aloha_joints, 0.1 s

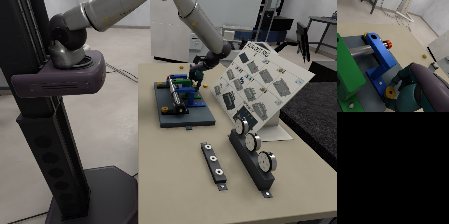R joints 14 64 24 71 14 62 -119, 579 92 914, -1 -1 -100, -34 94 -1, 11, tips 13 28 125, 18 64 125, 7 44 75, -9 40 68, -20 39 62. Torso joints 775. Base. Camera 240 -740 1331, 20 81 -55, 98 -22 4
[0.240, 1.109, 0.411, 1.238, 0.249, 1.085, -2.069, 0.11, 0.013, 0.028, 0.125, 0.018, 0.064, 0.125, 0.007, 0.044, 0.075, -0.009, 0.040, 0.068, -0.020, 0.039, 0.062, 0.775, 0.000, 0.000, 0.000]

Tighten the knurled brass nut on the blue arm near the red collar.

[0.241, 1.107, 0.411, 1.240, 0.249, 1.085, -2.068, 0.00, 0.018, 0.038, 0.122, 0.016, 0.056, 0.122, 0.007, 0.044, 0.075, -0.009, 0.040, 0.067, -0.020, 0.039, 0.061, 0.775, 0.000, 0.000, 0.000]
